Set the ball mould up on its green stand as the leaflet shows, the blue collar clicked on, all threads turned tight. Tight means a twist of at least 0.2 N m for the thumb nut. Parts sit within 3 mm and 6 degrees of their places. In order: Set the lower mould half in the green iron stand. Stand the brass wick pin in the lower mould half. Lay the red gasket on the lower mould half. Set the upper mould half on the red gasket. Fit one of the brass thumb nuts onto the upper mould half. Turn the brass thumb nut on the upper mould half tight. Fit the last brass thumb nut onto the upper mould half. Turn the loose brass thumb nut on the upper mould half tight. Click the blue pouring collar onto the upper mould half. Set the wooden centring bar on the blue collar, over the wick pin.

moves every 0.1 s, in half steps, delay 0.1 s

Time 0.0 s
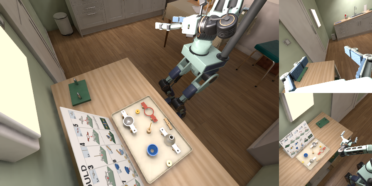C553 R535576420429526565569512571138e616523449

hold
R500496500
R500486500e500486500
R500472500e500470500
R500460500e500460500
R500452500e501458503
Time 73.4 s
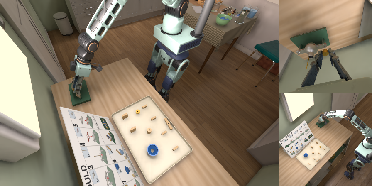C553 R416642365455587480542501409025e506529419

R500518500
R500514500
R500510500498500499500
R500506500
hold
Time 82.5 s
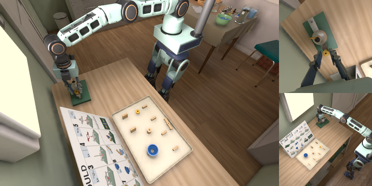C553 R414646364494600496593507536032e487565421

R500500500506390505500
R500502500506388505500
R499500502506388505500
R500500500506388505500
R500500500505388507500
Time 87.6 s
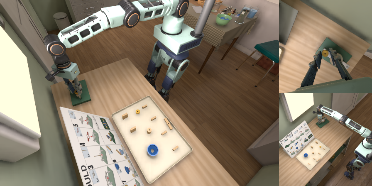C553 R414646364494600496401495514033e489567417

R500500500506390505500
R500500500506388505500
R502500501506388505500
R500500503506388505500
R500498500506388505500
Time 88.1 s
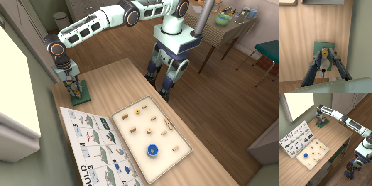C553 R414646364494600496438493422033e489566418

R498500499506388505500
R500500500506390505500
R502500501506388505500
R500498500506388505500
R500500500506390505500
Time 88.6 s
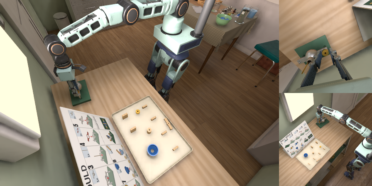C553 R414646364494600496537498407033e488566419

R500502500506390505500
R500500500506388505500
R500500500506388505500
R500500500506388505500
R500500500506388505500
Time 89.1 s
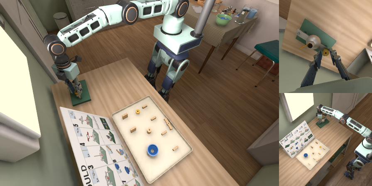C553 R414646364494600496599505484033e487566420

R500500500506390505500
R500500500505390507500
R500500500505388507500
R500498500506388505500
R500500500508388506500
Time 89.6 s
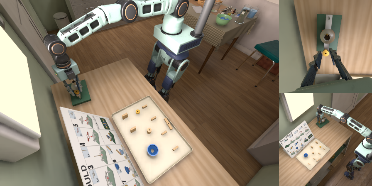C553 R414646364494600495563508577033e487565421

R500502500508388506500
R500500500506388505500
R500500500505396504500
R500500500503436503500
R500500500502476501500
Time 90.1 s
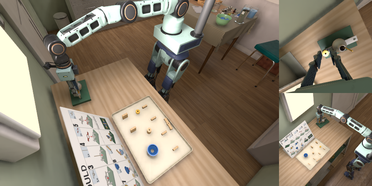C553 R414646364494600496468502595033e486567422

hold
hold
R500500500499504502467
R500498500497516500500
R500498500497552497500
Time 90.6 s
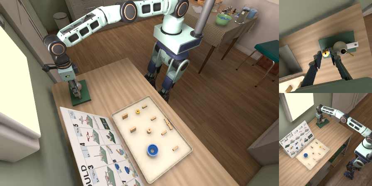C553 R414646364494600496458501591032e486566422

R498500499497590495500
R498500499494608495500
R498500499493612496500
R498500499491612495500
R498500499491612495500
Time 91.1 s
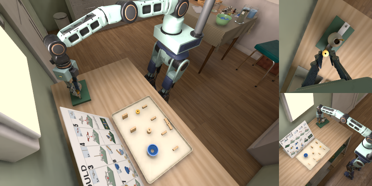C553 R414646364494600497534505594025e487567421

R498500499491612495500
R500500497493610496500
R498498496494612495500
R497498497494610495500
R497498497495612496500
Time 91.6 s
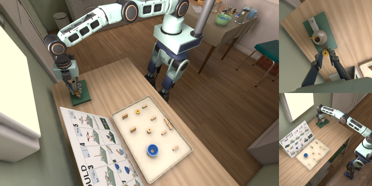C553 R414646364495600496598506518024e487566421

R497498497493612496500
R497498497493612496500
R497498497493610496500
R497498497494612495500
R497498497491612495500
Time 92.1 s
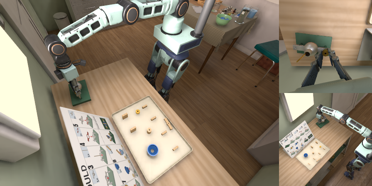C553 R414646364494600496566501425023e488566419

R497498497491612495500
R496498499491612495500
R496500499491612495500
R497500497491612495500
R497500497490612497500
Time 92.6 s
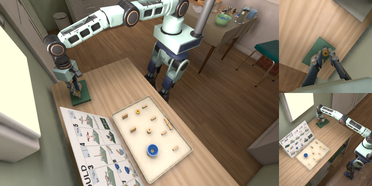C553 R414646364494600497468495405023e489567418

R497500497490612497500
R497500497493612496500
R496500499493612496500
R497500500493612496500
R498498499493610496500
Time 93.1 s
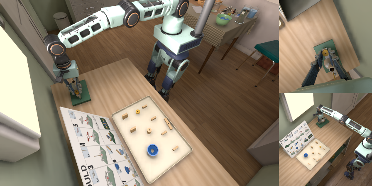C553 R414646364494600496402494481023e489567418

R498498499494610495500
R498498499494604495500
R498500499497566497500
hold
hold
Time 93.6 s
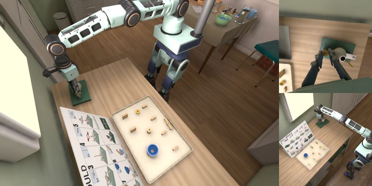C553 R414646364494600496424498564023e490567417

R498500499499500502500
hold
hold
R498500499500494500510
R498500499500484500509
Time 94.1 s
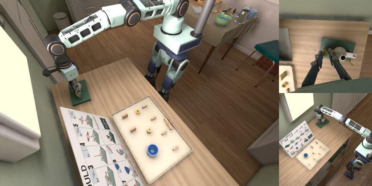C553 R414646364494600496425498566023e490565416

R497500500503448503500
R500500500506410505500
R500500500506392505500
R500500500506390505500
R500502503506388505500
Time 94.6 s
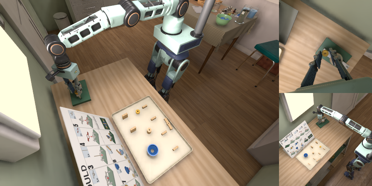C553 R414646364494600496401494514032e490567417

R500500500506388505500
R500500500506390505500
R500500500506390505500
R500500500506388505500
R500498500506388505500
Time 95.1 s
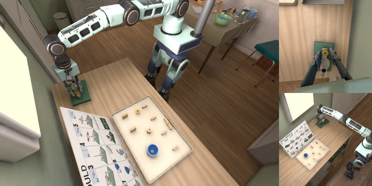C553 R414646364494600496438493422032e489566418

R500500500506388505500
R500500500506390505500
R500500500506388505500
R500500500506388505500
R502500501506390505500
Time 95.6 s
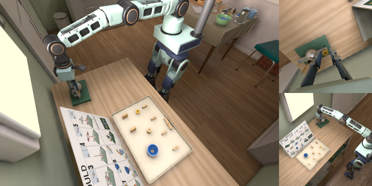C553 R414646364494600496537498407032e488567419

R502500501506390505500
R500500500506390505500
R500500500506388505500
R500500500506388505500
R500500500505388507500
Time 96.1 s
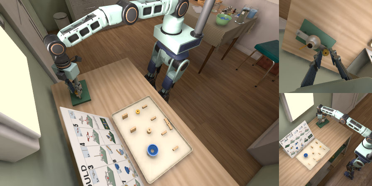C553 R414646364494600496599505484032e487567420

R500500500505388507500
R500500500508390506500
R498500499508388506500
R500500497506388505500
R500500500506388505500
